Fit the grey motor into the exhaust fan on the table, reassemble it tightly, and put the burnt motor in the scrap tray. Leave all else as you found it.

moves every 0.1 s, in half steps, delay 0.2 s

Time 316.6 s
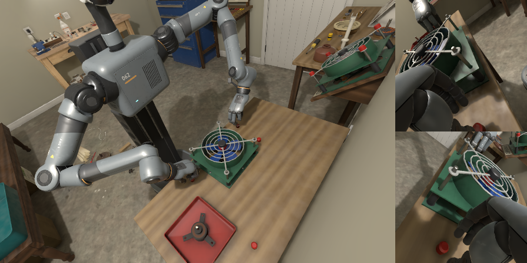C546 R457668345500600500580500559030t517523624i526570625m506570625r487540567e350615329 L517667420501600500555500583030t516476624i526430625m506430625r487460567e513560502

R503534518 L508540502499500502500
R502538509 L503542503
R499532504 L502534501
R499522502t500503500i500497500m500497500 L500522500t500496500i500503500m500503500
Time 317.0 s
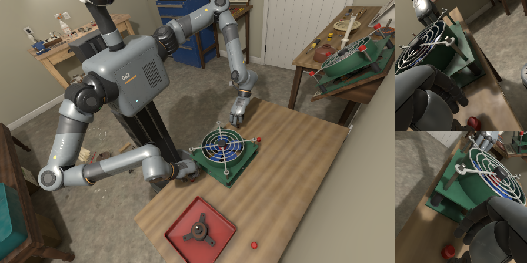C546 R457674349500600500580500559030t517523624i526570625m506570625r487540567e351619331 L518674421500600500555500583030t517476624i526430625m506430625r487460567e515565499

R500512500t500505500i500495500m500495500 L498510499t500493500i500505500m500505500
Ri500495500m500495500 L500504500m500506500
R500502500t500504500i500495500m500495500 L502504501t500494500i500505500m500506500
R500502500t500504500i500495500m500495500 Lt500495500i500505500m500506500
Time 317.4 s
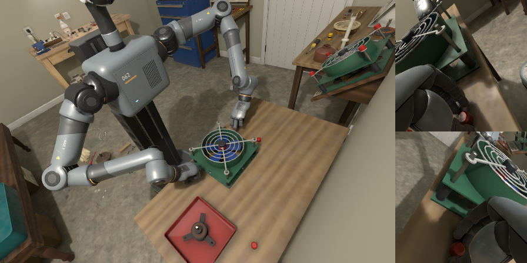C546 R457678349500600500581500559025t517526624i525567625m506567625r487540567e351620332 L518679421500600500555500583024t517473624i525432625m506432625r487460567e516567498

R500502500t500504500i499495500m500495500 L500504500t500494500i500505500m500506500
R500502500t500504500i499494500m500495500 Lt500499500i500501500m500506500
Rt500501500i500499500m500499500 Lt500495498i500502499m500502499
R500500500t500506498i500497498m500498498r500500499 L500504500t501489497i500504499m500503498r500500498
